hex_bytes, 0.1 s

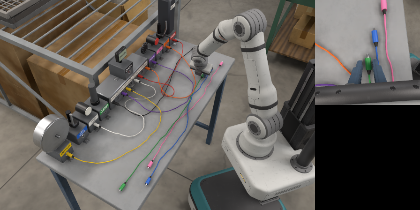R 245 1097 1204, 21 91 37, 87 0 -49, 22. Base. Camera 1956, 0 75 67, 100 0 0

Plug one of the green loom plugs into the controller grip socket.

7FA805803800800800CBA800800800
